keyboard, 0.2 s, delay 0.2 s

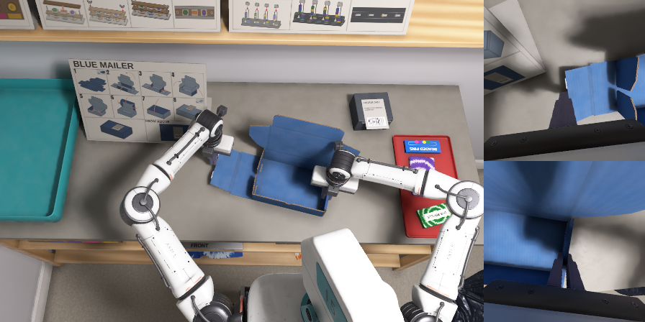R 282 1283 419, 3 100 0, 97 -3 -25, 9. L -84 1278 537, -1 100 0, 97 1 -25, 0. Base. Camera 2127, 1 92 39, 100 -1 0

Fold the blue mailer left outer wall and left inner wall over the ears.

R> x3 L> d24 f6 s6
